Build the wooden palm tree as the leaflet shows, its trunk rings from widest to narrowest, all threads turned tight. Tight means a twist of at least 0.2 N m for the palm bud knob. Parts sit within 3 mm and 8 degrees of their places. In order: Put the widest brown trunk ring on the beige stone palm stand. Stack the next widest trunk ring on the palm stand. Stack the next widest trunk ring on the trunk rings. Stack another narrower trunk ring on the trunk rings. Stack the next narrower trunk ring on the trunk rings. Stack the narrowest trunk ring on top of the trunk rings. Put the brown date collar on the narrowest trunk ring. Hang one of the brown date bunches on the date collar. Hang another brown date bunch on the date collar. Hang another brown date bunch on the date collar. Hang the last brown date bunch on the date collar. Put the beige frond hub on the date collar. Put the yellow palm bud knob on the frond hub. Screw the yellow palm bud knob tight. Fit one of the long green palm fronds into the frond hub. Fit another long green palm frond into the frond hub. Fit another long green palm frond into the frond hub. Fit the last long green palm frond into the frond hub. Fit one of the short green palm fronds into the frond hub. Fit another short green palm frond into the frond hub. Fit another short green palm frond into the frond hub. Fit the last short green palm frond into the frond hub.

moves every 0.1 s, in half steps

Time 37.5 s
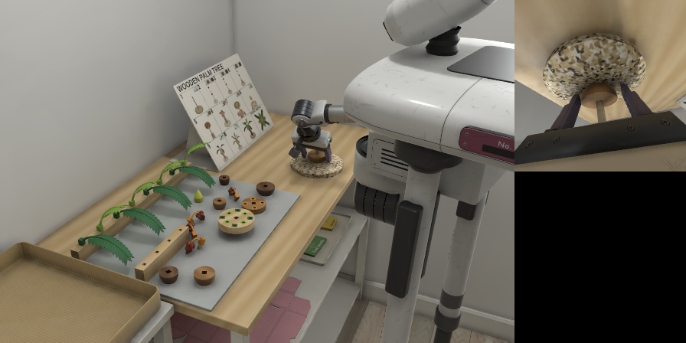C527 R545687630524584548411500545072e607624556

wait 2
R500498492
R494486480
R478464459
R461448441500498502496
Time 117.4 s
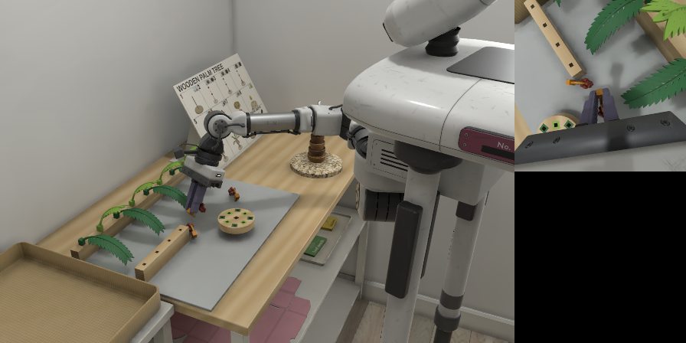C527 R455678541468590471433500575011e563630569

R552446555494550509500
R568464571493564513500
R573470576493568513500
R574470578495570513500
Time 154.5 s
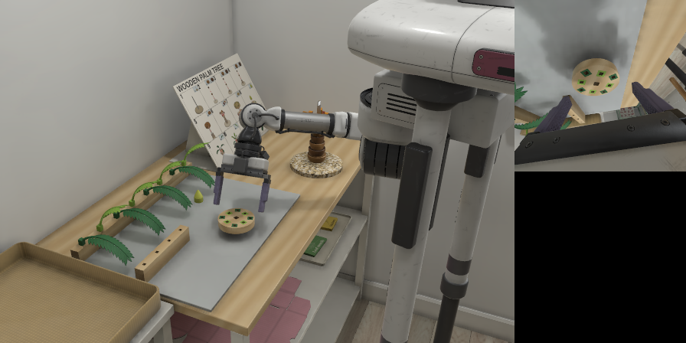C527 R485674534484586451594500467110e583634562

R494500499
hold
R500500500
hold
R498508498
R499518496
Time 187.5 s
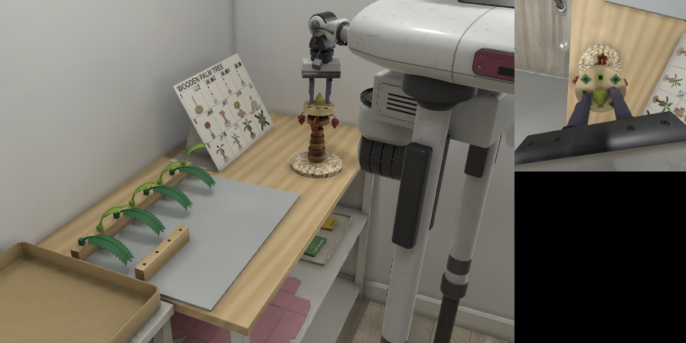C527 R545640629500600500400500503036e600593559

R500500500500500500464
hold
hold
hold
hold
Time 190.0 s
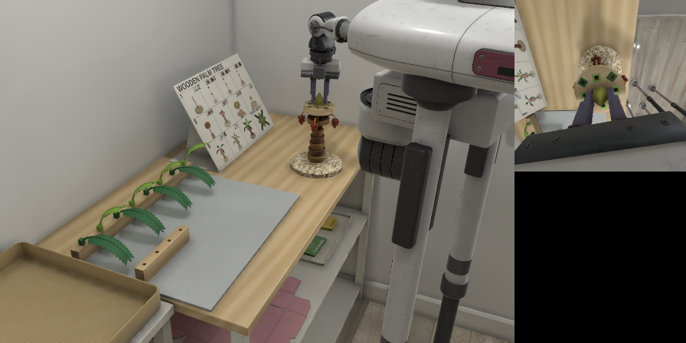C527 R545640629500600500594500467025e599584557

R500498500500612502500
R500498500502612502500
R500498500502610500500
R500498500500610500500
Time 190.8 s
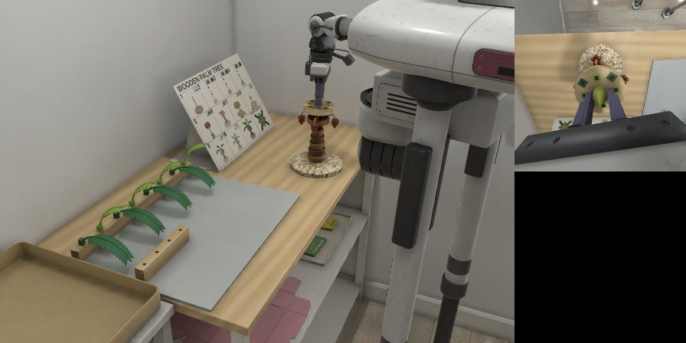C527 R545640629500600500475500403025e597576556

R500496500500544500500
R500496500500512500500
hold
hold
R500496500500500500511
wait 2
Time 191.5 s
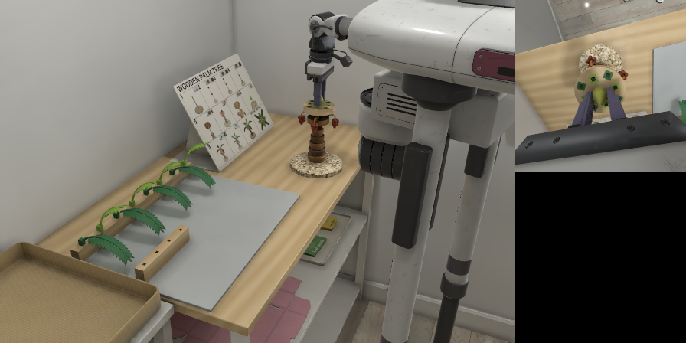C527 R545640629500600500457500410025e597575555

hold
hold
hold
R500502500500492500500
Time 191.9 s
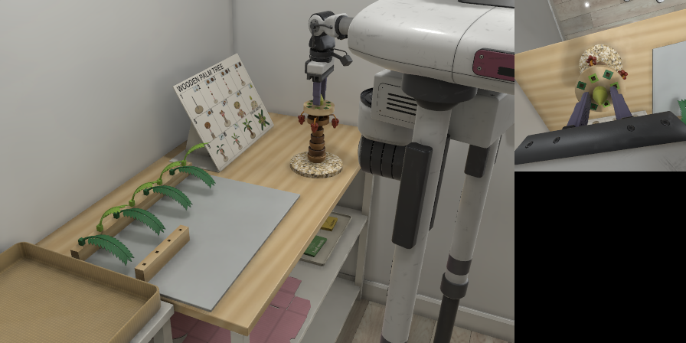C527 R545639629500600500457500410036e597575555

R500504500500476500500
R500504498500448500500
R500502500500416498500
R500500500500394498500
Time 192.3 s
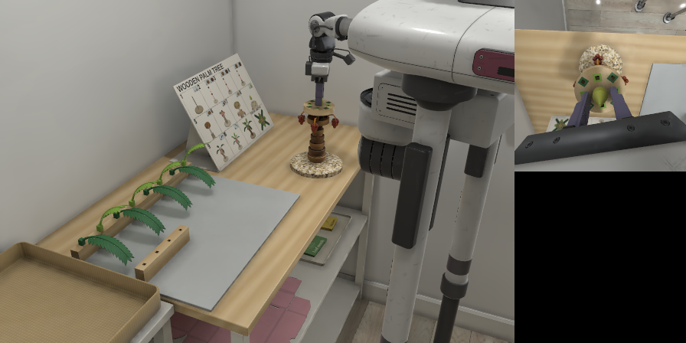C527 R545640629500600500490500400036e597577556

R500500500500384498500
R500500500500384500500
R500502500500384500500
R500500500500384498500
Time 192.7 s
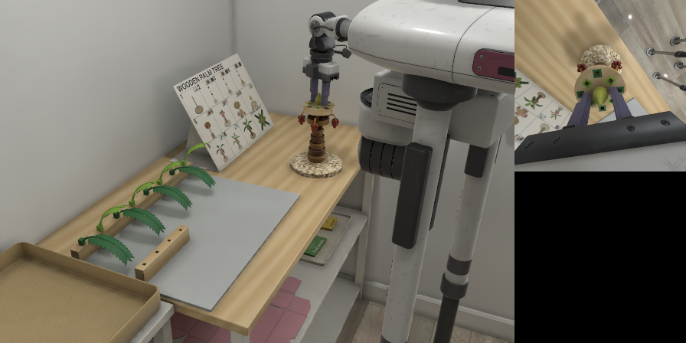C527 R545640629500600500558500419036e599581556

R500500500500382498500
R500500500500382498500
R500500500500384500500
R500500498500384500500
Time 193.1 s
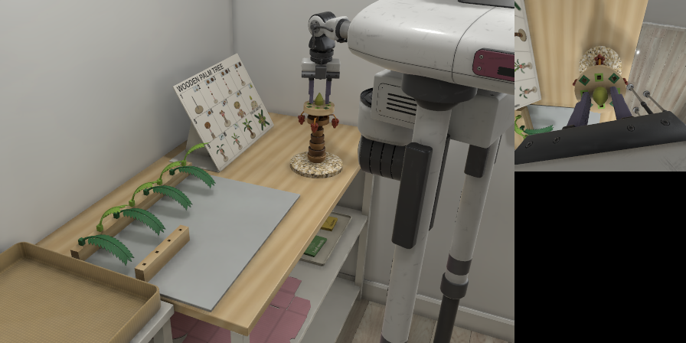C527 R545640629500600500600500499036e599584557

R502500500500384498500
R502500500500382498500
R500502500500382500500
R500502500500384500500
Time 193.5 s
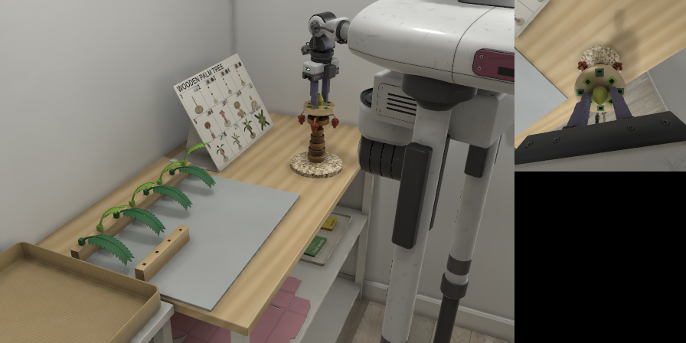C527 R545640629500600500568500573036e600587558

R500500500500384498500
R500498500500384498500
R500500500500384500500
R500500500500384500500
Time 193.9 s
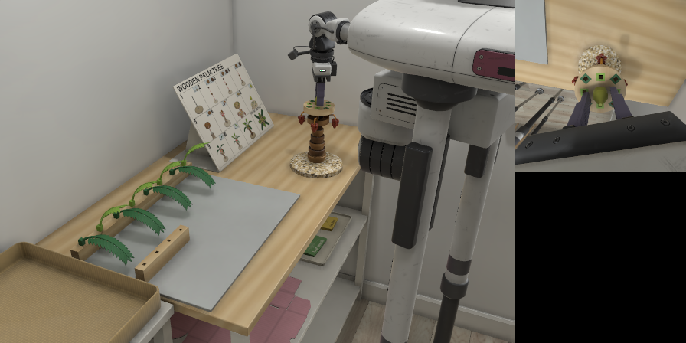C527 R545640629500600500492500600036e600589558

R500500500500382498500
R500500500500382498500
R500502500500384500500
R500502500500384500500
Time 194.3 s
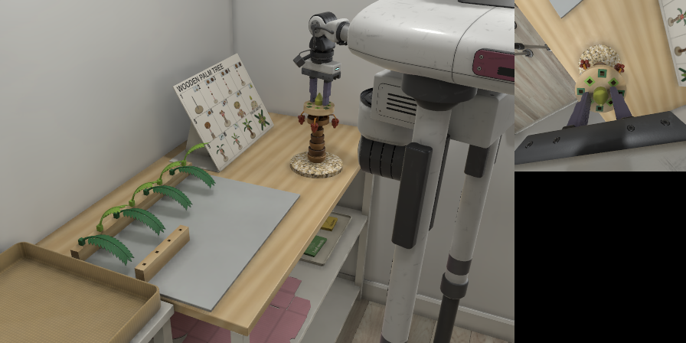C527 R545640629500600500421500561036e600591559

R500500500500384498500
R500498500500408498500
R500500500500452500500
R500500500500486500500
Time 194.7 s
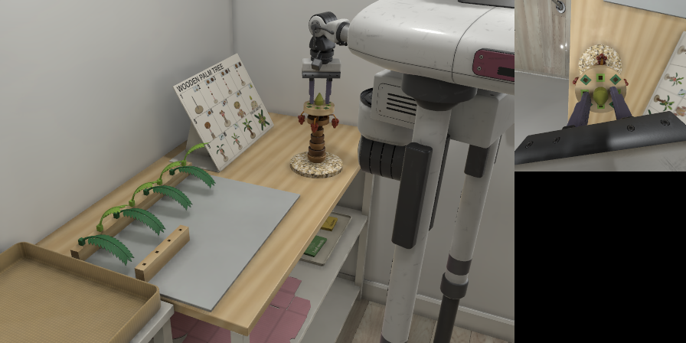C527 R545640629500600500400500504036e600593559

hold
R500500500500500500464
hold
R500500500
hold
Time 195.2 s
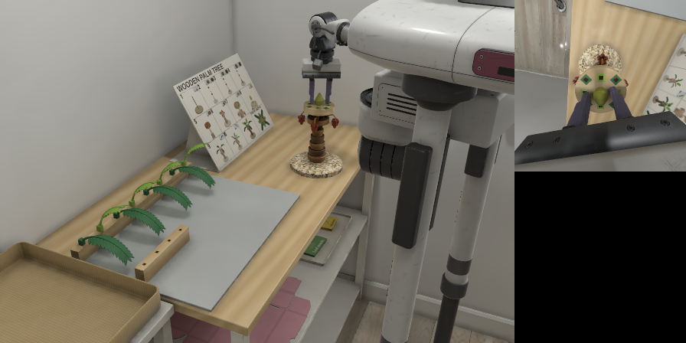C527 R545640629500600500400500503036e601593559

hold
hold
hold
hold
R500500500500524500500
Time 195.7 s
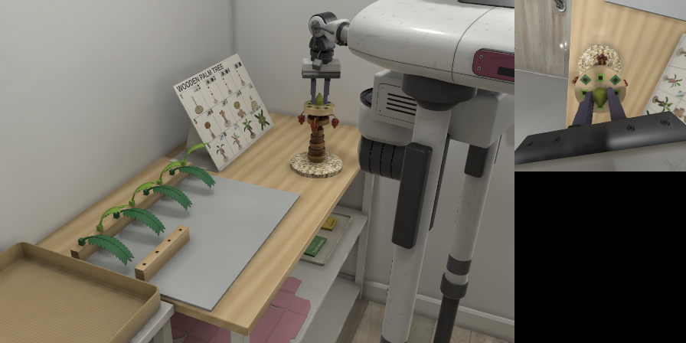C527 R545640629500600500400500504025e600593559

R500500500500566500500
R500500500500598500500
R502500500500608500500
R502500500500610502500
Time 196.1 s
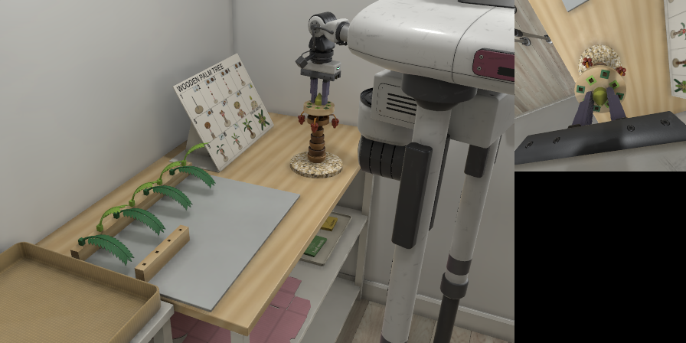C527 R545640629500600500424500565025e600591559

R502500500500612502500
R502500500500612502500
R502500500500610502500
R502500500500610500500e503498496
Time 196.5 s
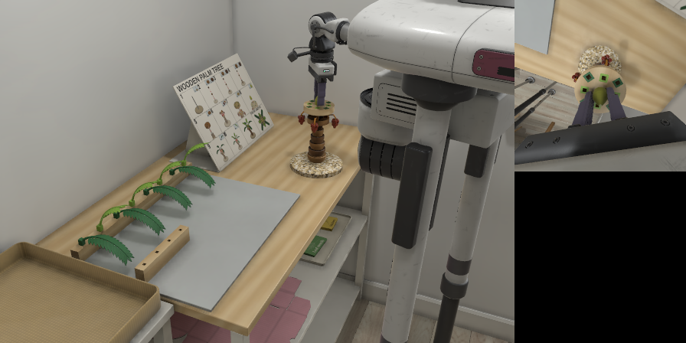C527 R545640629500600500493500600025e600589558

R502500500500612500500
R502500500500612500500
R502500498500610500500
R502500498500610502500
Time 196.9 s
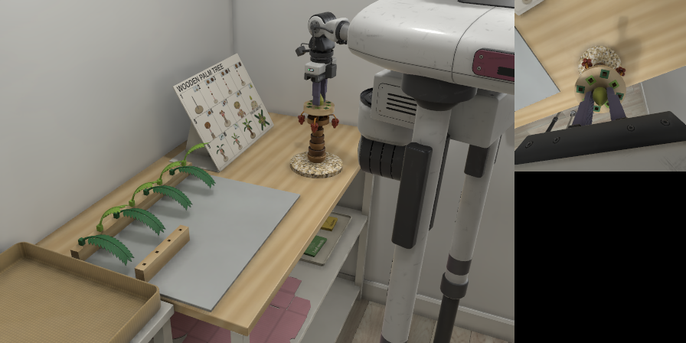C527 R545640629500600500566500575025e600588558

R500498498500612502500
R500498498500612500500
R500498498500610500500
R500498498500610502500
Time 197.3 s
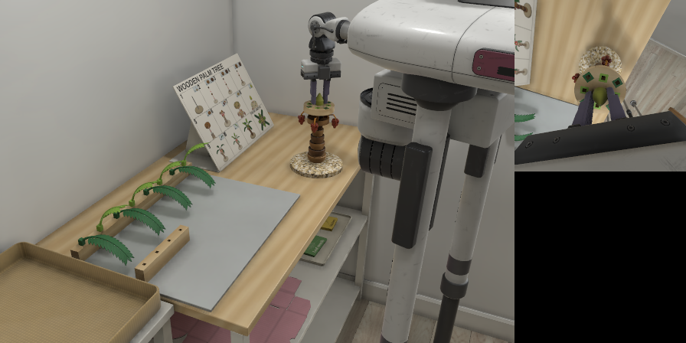C527 R545640629500600500599500516025e600586557

R500498498500610502500
R500498498500612502500
R500498498500612502500
R500498500500610502500
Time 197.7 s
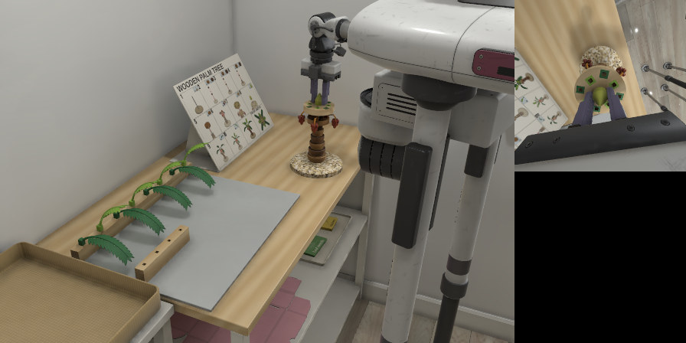C527 R545640629500600500574500433025e599582557

R500498500500610502500
R500498500500610502500
R500498500500610502500
R500498500500612502500
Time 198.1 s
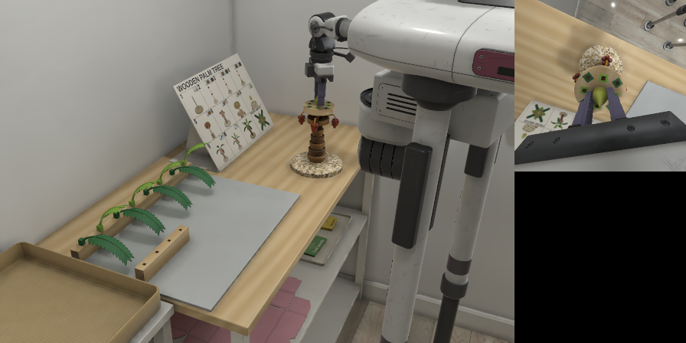C527 R545640629500600500506500400025e598579556

R500498500500612502500
R500498500500588500500
R500498500500544500500
hold
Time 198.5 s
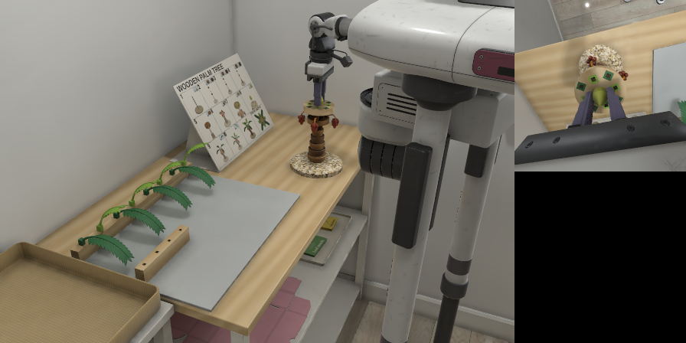C527 R545640629500600500457500410025e597576555

hold
R500496500500500500500
hold
R500496500500500500511
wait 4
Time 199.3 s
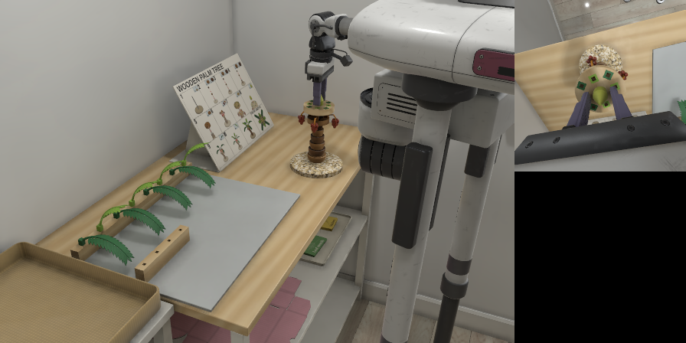C527 R545640629500600500457500410036e597576555

R500502500
R500504500500492500500
R500504500500478500500
R500502500500450500500
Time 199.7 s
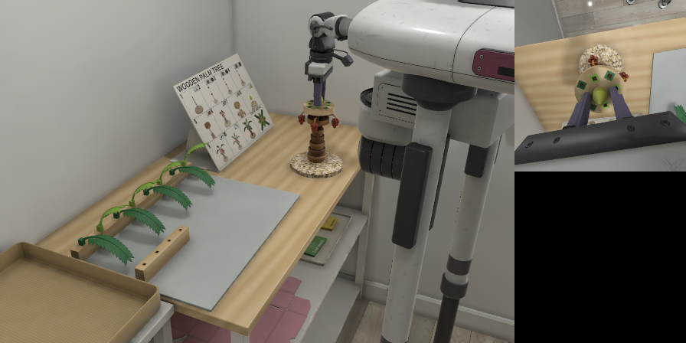C527 R545640629500600500467500406036e597576556

R500500500500414500500
R500500500500392498500
R500500500500384498500
R500502498500382498500
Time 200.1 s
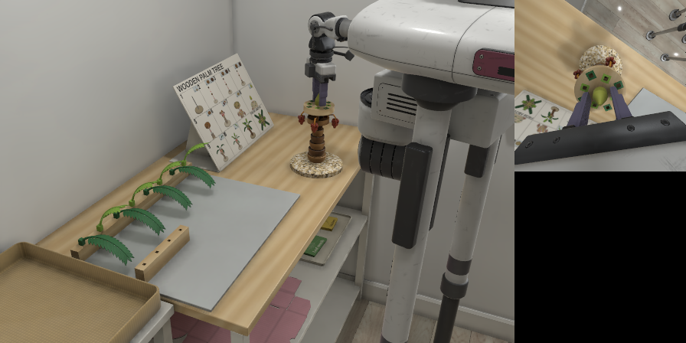C527 R545640629500600500541500409036e598579556

R500502500500382500500
R500500500500382500500
R500500500500382500500
R500500500500384498500
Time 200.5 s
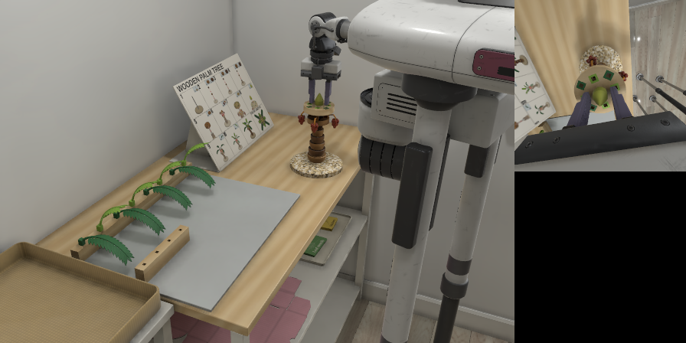C527 R545640629500600500595500470036e599583557

R500500500500384498500
R500500500500382500500
R500500500500382500500
R502500500500382498500
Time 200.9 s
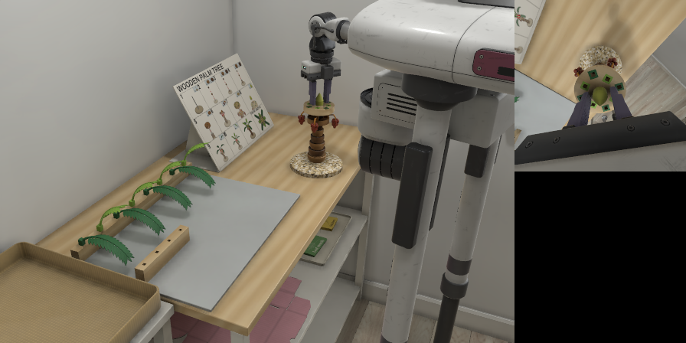C527 R545640629500600500586500550036e600586558

R500500500500382498500
R500500500500382500500
R500500500500384500500
R500500500500384500500
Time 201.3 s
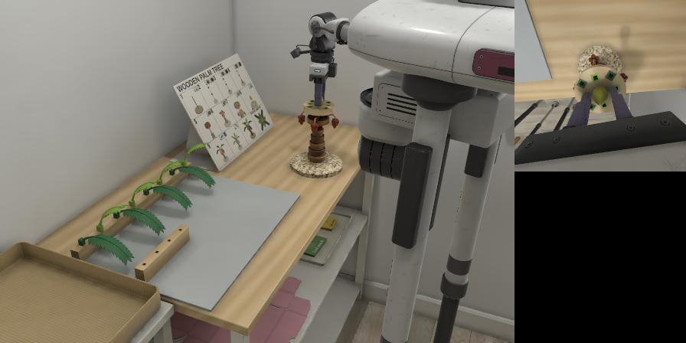C527 R545640629500600500521500598036e600589558

R500500500500382498500
R500502500500382498500
R500500500500382500500
R500500500500382500500
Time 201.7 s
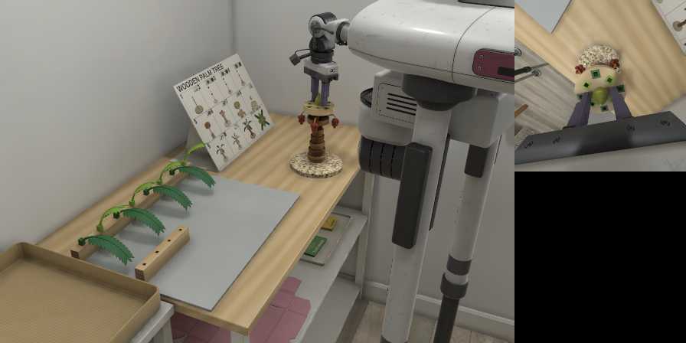C527 R545640629500600500441500581036e600591558

R500500500500382498500
R500500500500384498500
R500500500500384500500
R500500500500382500500
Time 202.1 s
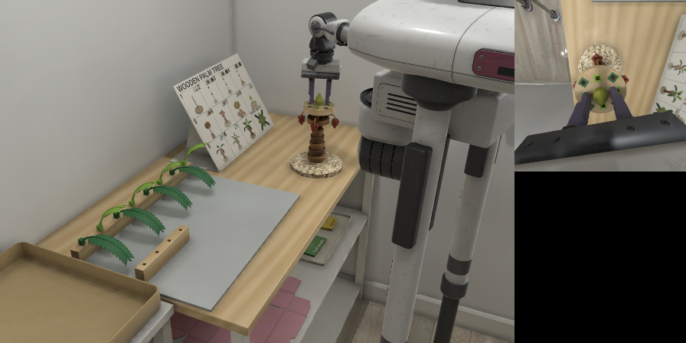C527 R545640629500600500401500511036e600593559

R500500500500382498500
R500500500500408498500
R500500500500452500500
R500500500500486500500
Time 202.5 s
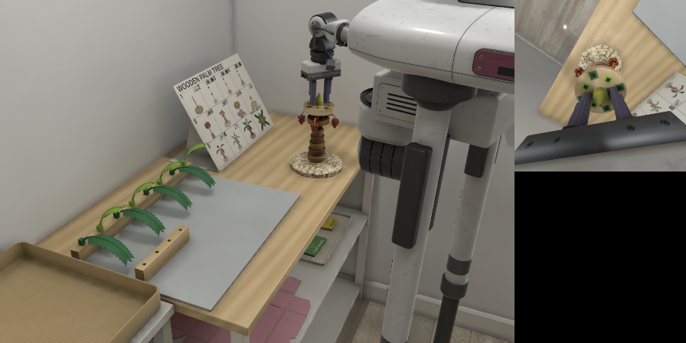C527 R545640629500600500409500459036e600594559

hold
R500500500500500500464
hold
hold
hold
